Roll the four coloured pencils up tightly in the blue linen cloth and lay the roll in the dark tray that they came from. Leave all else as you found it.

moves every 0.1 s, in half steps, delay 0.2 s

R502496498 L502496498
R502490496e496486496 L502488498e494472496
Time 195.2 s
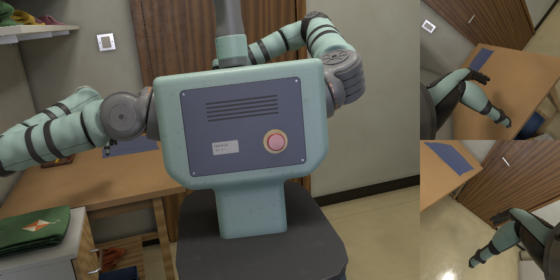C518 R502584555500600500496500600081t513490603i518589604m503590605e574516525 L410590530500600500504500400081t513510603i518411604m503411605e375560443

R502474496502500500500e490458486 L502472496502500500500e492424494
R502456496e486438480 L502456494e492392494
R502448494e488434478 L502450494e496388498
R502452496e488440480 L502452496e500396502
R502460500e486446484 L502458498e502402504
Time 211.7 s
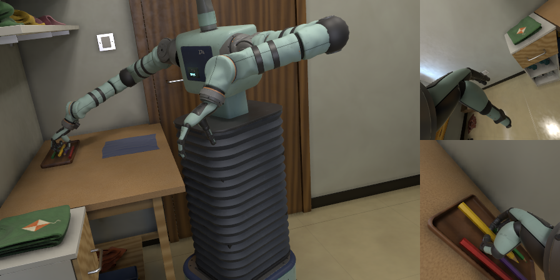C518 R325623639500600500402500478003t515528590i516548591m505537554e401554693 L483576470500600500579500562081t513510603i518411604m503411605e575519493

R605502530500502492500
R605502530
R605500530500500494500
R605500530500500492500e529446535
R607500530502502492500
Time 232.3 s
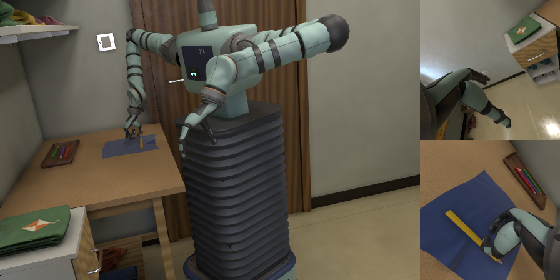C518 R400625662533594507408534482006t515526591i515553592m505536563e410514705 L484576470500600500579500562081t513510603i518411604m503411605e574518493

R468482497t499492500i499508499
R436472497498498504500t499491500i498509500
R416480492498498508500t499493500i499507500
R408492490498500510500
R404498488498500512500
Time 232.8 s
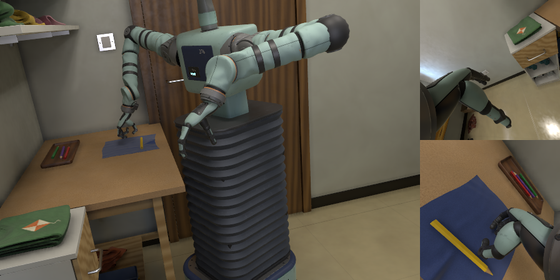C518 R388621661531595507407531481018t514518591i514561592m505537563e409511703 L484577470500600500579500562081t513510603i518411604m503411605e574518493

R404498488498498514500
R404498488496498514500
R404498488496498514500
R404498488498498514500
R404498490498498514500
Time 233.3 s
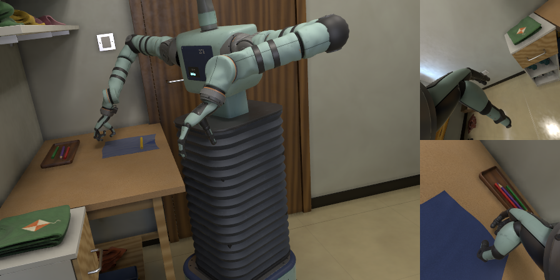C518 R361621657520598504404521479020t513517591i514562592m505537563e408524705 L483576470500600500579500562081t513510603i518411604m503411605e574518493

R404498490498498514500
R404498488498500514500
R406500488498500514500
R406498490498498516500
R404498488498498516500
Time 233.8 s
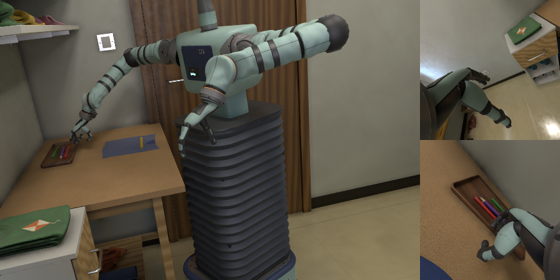C518 R334622654510600501403510477020t513517591i514562592m505537563e402539699 L483576470500600500579500562081t513510603i518411604m503411605e574518493

R412498488498498514500
R446500493
hold
hold
hold
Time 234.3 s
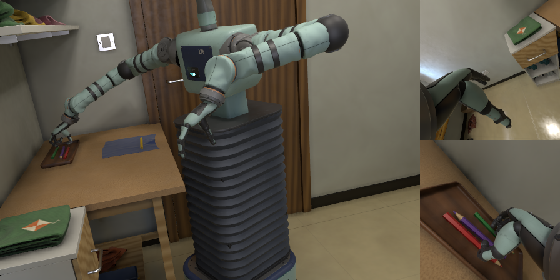C518 R316622651502600500403502476020t513517591i514562592m505537563e397548690 L483576470500600500579500562081t513510603i518411604m503411605e574518493

R506516504502498504500t500498500i500502500
R508536506502496504500
R506536504500496502500t500498500
R502524502t500503500i500497500
R500512500t500504499i500496499m500500499
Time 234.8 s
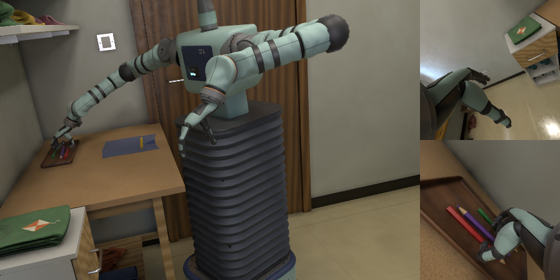C518 R317628652500600500404500473023t513515591i514564592m505537563e398552690 L483576470500600500579500562081t513510603i518411604m503411605e574518493

Rt500502500i500498500m500500499
R500498500t501503500i501495500m500500499
Rt501503500m500500501
Rm500500501
Rt500503500
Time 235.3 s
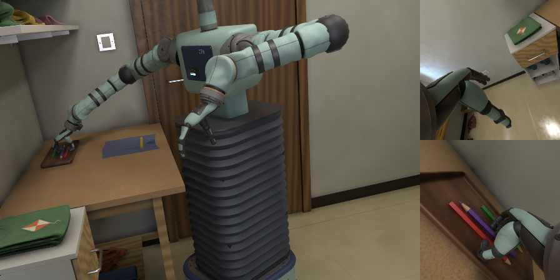C518 R316630652499600500404500473016t514519590i514558592m505537562e398554688 L483576470500600500579500562081t513510603i518411604m503411605e574518493

Rt500500499i500497499
Rt500504498i501493497m500500498
Rt501509497i502490496m500500497
Rm500500498
Rt500506498i500496498
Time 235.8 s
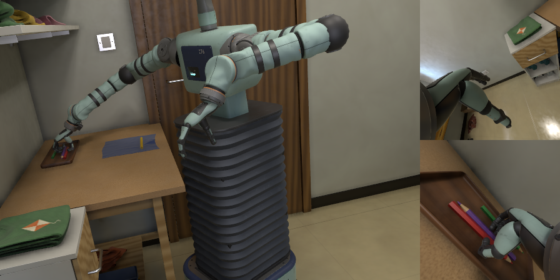C518 R316630652499600500404499473011t514522590i515554590m505537561e398554688 L483576470500600500579500562081t513510603i518411604m503411605e574518493

Rt500499500i499503500m500500501
Rt499496501i498508502m500500502
Rt500495501i499508502
hold
hold
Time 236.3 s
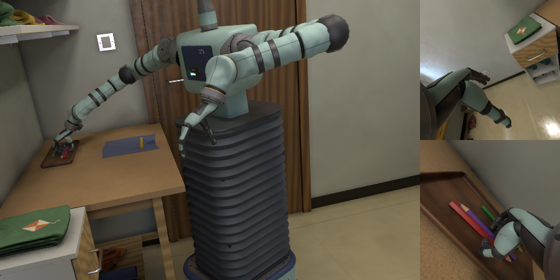C518 R316630652500600500404500473015t514520590i514559591m505536562e398554688 L483576470500600500579500562081t513510603i518411604m503411605e574518493

hold
hold
R500500500
R500504500
R502506500
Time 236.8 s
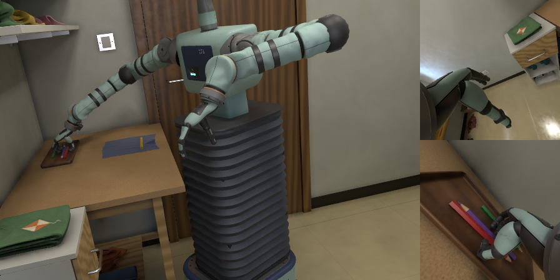C518 R316631652499600500404500473018t514518591i514561591m505537562e398554688 L483576470500600500579500562081t513510603i518411604m503411605e574518493

R502506500
hold
hold
R502500502
hold
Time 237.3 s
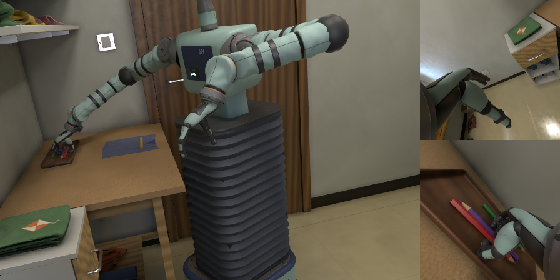C518 R316632652499600500404499473018t514518590i514561591m505537562e398555687 L483576470500600500579500562081t513510603i518411604m503411605e574518493

hold
Rt499500500i499500501
R502498502t500503500i500498501
Rt500505500i500496501
Ri501495500
Ri501495500
Rt500498500i500499500
Rt500500499i500498499m500500499
Rt500502499i500497499m500500497
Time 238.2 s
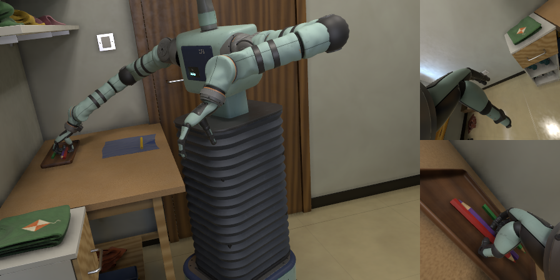C518 R316632652499600500404499473012t514522591i515556591m505537562e398555688 L483576470500600500579500562081t513510603i518411604m503411605e574518493

Rt501504499i501496499
Rt501504499i501496499m500500497
Ri501496499m500500497
Rt500504499
R502494500i500496499m500500497
R502476500t500504499
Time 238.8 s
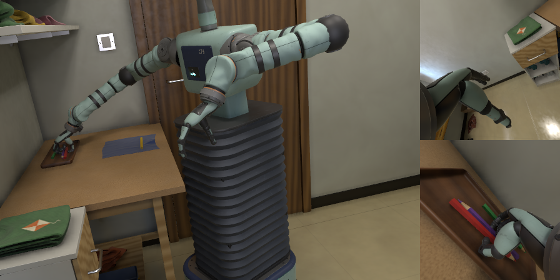C518 R316632652499600500404500473010t514523590i515555591m505537557e398555688 L483576470500600500579500562081t513510603i518411604m503411605e574518493

R506456500m500500498
R528454503500500498500m500500498
R552464507502502494500
R576480510502502490500m500501498
R592492512502502488500
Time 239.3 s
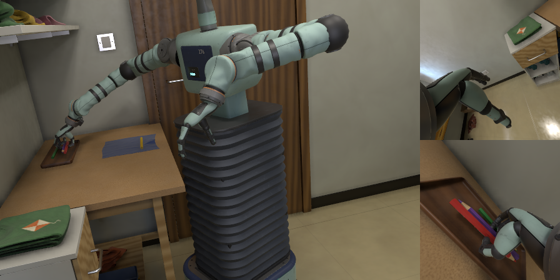C518 R322624653501600501403501474010t514523590i515555591m505537554e400547694 L483576470500600500579500562081t513510603i518411604m503411605e574518493

R600500512502502488500
R602502512502502486500
R602500514502502486500
R602500514502502486500
R602500512502502486500e512444510
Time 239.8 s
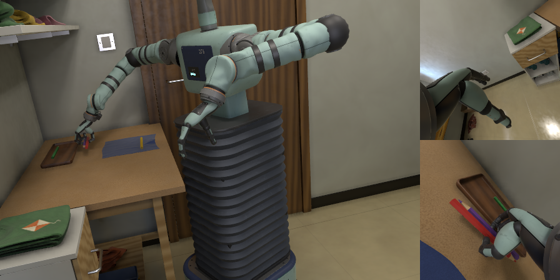C518 R348624656511599504404512476011t514523590i515555591m505538553e407534704 L483576470500600500579500562081t513510603i518411604m503411605e574518493

R602500512502502486500
R602502514502502486500
R602502514502502486500
R602500514502502486500
R602500514502502486500
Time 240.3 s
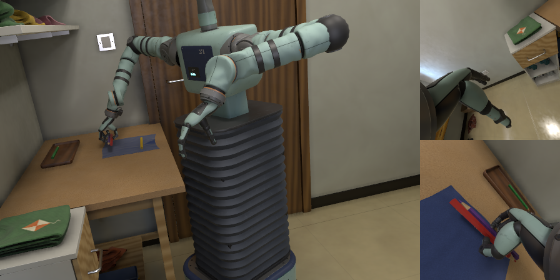C518 R376624660522597506405523478011t514523590i515555591m505538553e410520706 L483576470500600500579500562081t513510603i518411604m503411605e574518493

R602502514504502486500
R594500512504502488500
R558498507502502492500
R522498504
hold
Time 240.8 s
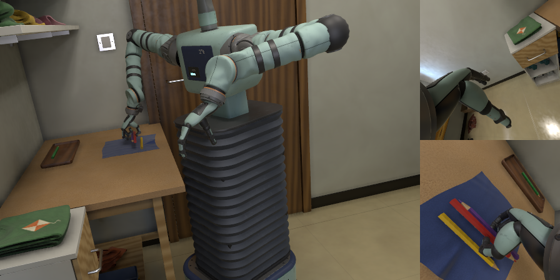C518 R399625662531595508407532481011t514523590i515555591m505538553e411515706 L484576470500600500579500562081t513510603i518411604m503411605e574518493

hold
hold
hold
hold
hold
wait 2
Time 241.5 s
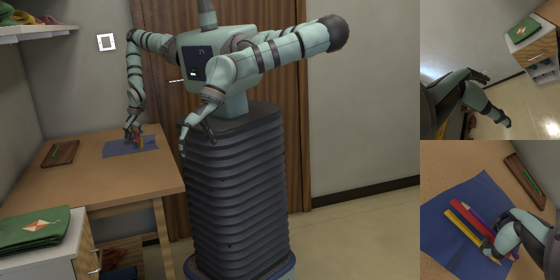C518 R400625663532594508408533481011t514523590i515555591m505538553e411515705 L483576470500600500579500562081t513510603i518411604m503411605e574518493

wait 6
Ri501495499
hold
Ri501495498
hold
R502500502498500498500
R502514504
R502526506498502498500
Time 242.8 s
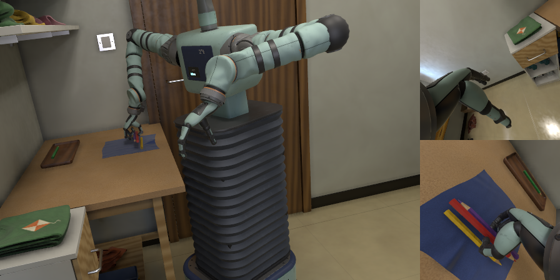C518 R400625663533594507408534481010t514523590i515554591m505538553e411515705 L484576470500600500579500562081t513510603i518411604m503411605e574518493

R504526504
R506518502t500503499i500497499
R504508500t500501500i500499500
Rt500499500i500501500
Rt500498500i500501500
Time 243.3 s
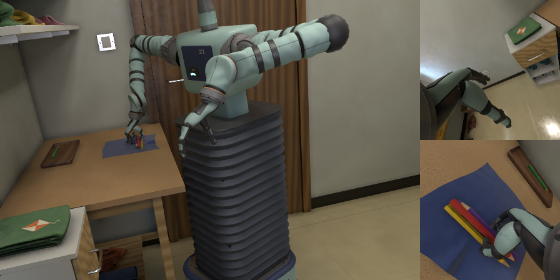C518 R400631663534594506408534481011t514523591i514555592m505538553e413523709 L483576470500600500579500562081t513510603i518411604m503411605e574518493

Rt500497500i500502499
R502498502t500497500i500502499
Rt500497500i500503500
Rt500499500m500500501
Ri500503501m500499504
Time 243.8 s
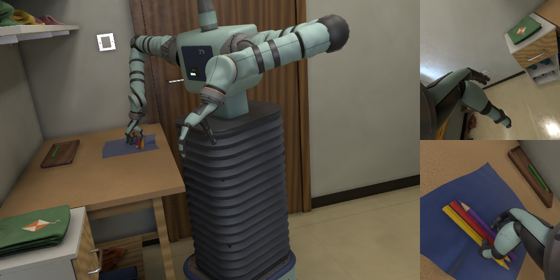C518 R401631663534594506408534481016t514519591i515558591m505538553e413523709 L484576470500600500579500562081t513510603i518411604m503411605e574518493

hold
Ri499502501m500500505
Ri499502500m500500505
Rm500500505
Ri499502500
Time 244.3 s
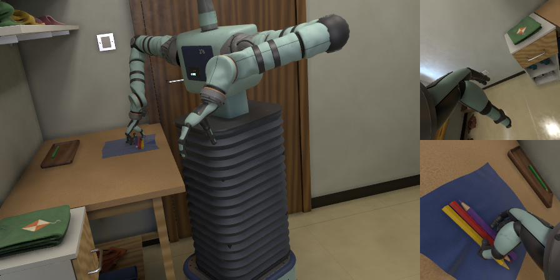C518 R401631663534594506408534481017t514519591i514559591m505537559e413523709 L484576470500600500579500562081t513510603i518411604m503411605e574518493

Rm500500502
Ri499502501
R498492502
R490470500
R478448498i500499500
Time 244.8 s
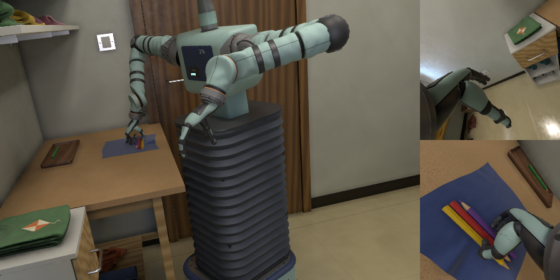C518 R400631663534594506408534481017t514519591i514561592m505537562e413522709 L484576470500600500579500562081t513510603i518411604m503411605e574518493

R448456497498500504500
R418474494498498508500
R402488494498498510500i500499500
R396494496498500512500
R394496498498498512500t500501500i500499500
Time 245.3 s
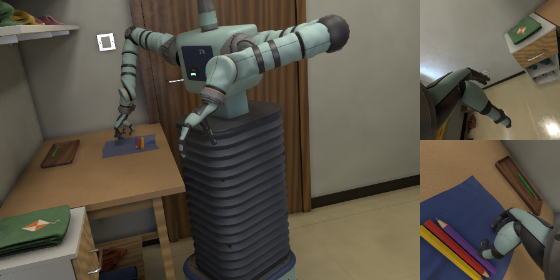C518 R383622662529595506407530480017t514519591i514560592m505537562e409514704 L484577469500600500579500562081t513510603i518411604m503411605e574518493

R394496498498498512500
R396496496498500514500
R396496494498500514500
R396496496498498514500
R396496498498498514500
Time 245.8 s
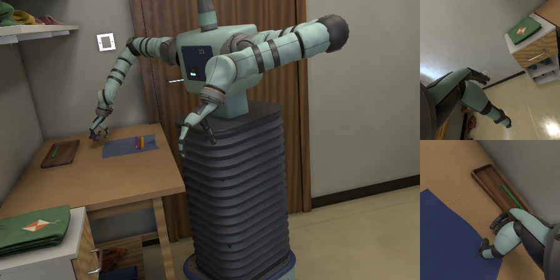C518 R354622661519598503404519479016t514520591i514559592m505537562e408527705 L483576470500600500579500562081t513510603i518411604m503411605e574518493

R396496496498500514500t500501500i500499500
R394498496498500514500t499500500
R396498496498498514500t500502499i501497499m500500499
R396496496500498514500t500500499i500499500m500500501
R394496496500500514500t500501500m500500501
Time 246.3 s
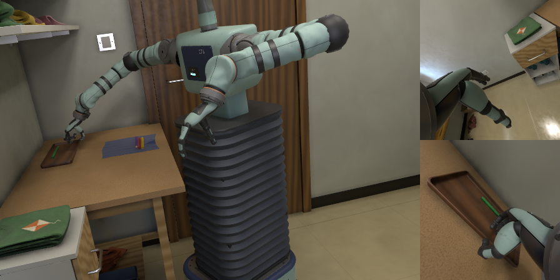C518 R324622659509600500403508477014t514521590i514558592m505537562e401544697 L483576470500600500579500562081t513510603i518411604m503411605e574518493

R402498496498500512500
R442500497500500508500
hold
hold
hold
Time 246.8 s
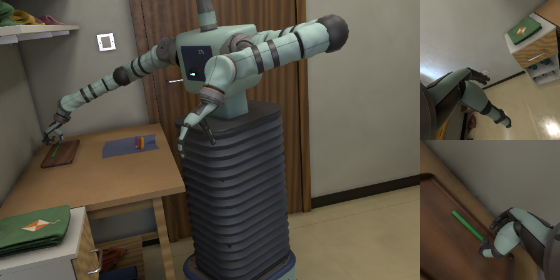C518 R304622658502600499403501477013t514521590i514557592m505537563e393554681 L483577470500600500579499562081t513510603i518411604m503411605e574518493

R506520502502500504500
R508542502502498504500
R506542502
R502528502
R504514502
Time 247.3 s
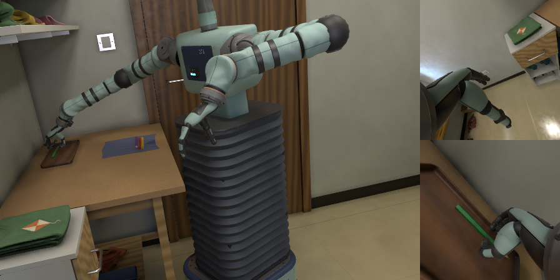C518 R305629658499600500403499476013t514521591i514557592m505537563e394558679 L483576470500600500579500562081t513510603i518411604m503411605e574518493

R510506502
R512504502i500501500
R512498502
R508502502
R502506500
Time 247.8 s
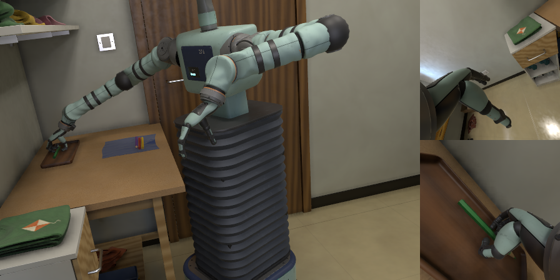C518 R307631659499600500403499476013t514522591i514558592m505537563e395559681 L483576470500600500579500562081t513510603i518411604m503411605e574518493

Rt500499500
hold
hold
hold
R500498502t501502500i500498501
Rt501505500i500496501
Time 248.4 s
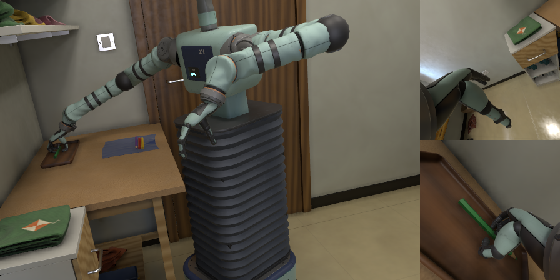C518 R307632659499600500403499476014t514521590i514557591m505537563e395559680 L483576470500600500579500562081t513510603i518411604m503411605e574518493

R502498500
Ri500495500
Rt500502500i501495500
Ri501495500
Rt500502500i501495500
